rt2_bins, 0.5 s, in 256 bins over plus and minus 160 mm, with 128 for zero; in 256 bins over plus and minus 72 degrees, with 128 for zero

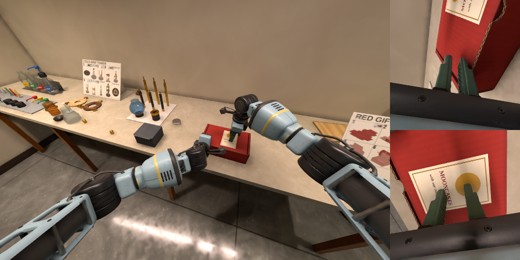R 652 -191 87, 6 9 -99, 94 -33 3, 29. L 633 -71 89, 85 -32 -42, -40 13 -91, 11. Base. Head 0 42. Camera 170 1 570, 74 0 -67, 0 -100 0

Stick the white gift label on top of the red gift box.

0 128 128 128 128 128 128 42 128 128 128 128 128 128 224 128 128 128 128 128
